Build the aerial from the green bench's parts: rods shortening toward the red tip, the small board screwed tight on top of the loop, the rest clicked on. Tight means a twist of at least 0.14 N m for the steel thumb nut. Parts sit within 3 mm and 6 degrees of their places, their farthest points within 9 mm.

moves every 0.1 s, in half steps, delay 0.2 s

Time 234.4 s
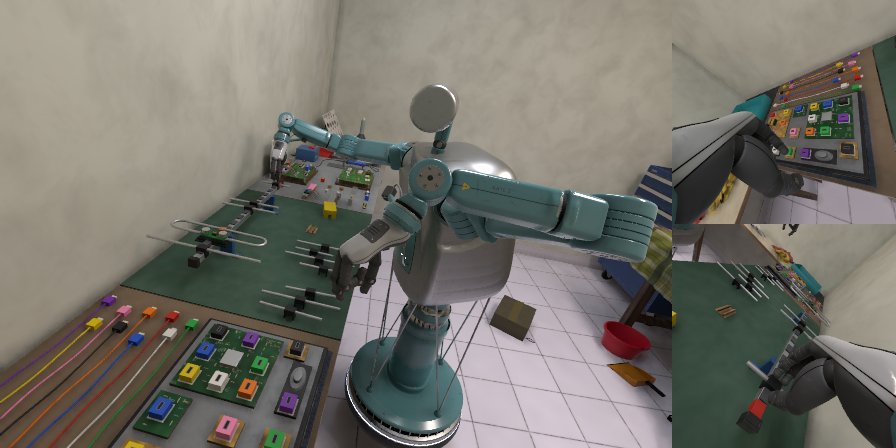C525 R457613587500600500480500402020t515532624i524567627m507566627e527580605 L519586373500600500584500554021t515478624i515428625m507457574e611541367

hold
hold
R508502482e511502511
R518506461e520510518
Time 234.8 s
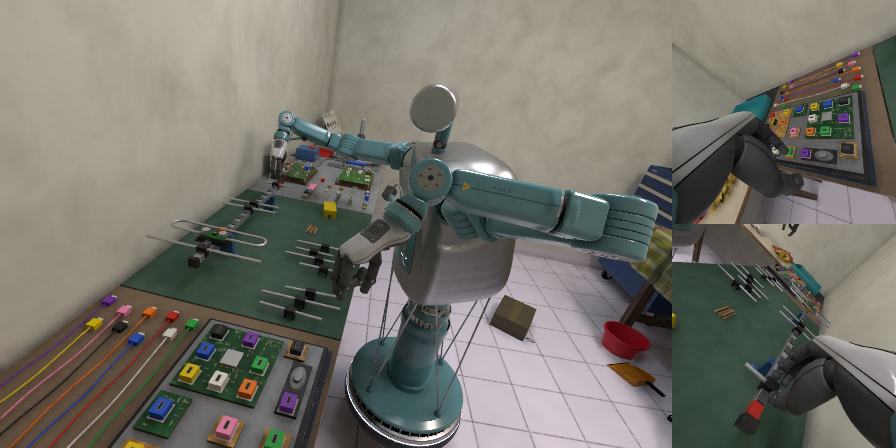C525 R457613587500600500480500402017t515531624i524563626m507563626e527580605 L519586373500600500584500554021t515478624i515428625m507457574e611541367

R529510436e527520522
R537512416e529522521
R543514403
R546514400
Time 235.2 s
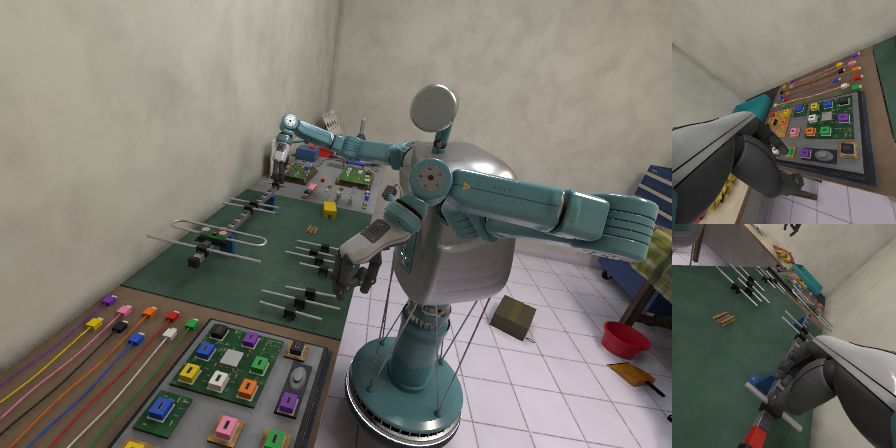C525 R462614575499600501480500402017t515531624i524563626m507563626e532583609 L519586373500600500584500554021t515478624i515428625m507457574e611541367

R545514398
R545514398
R545514398
R545514398
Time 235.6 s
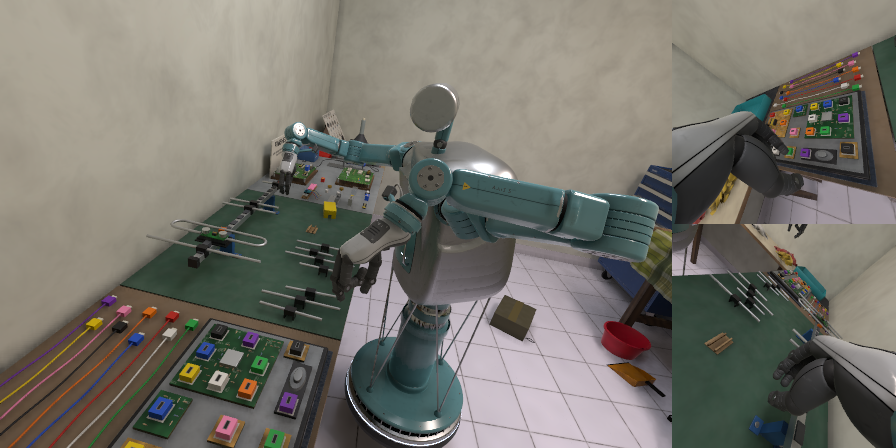C525 R472617554499600501480500402017t515531624i524563626m507563626e534587610 L519586373500600500584500554021t515478624i515428625m507457574e611541367

R545512398
R545514398
R545514398e474514469
R545514398e470512464
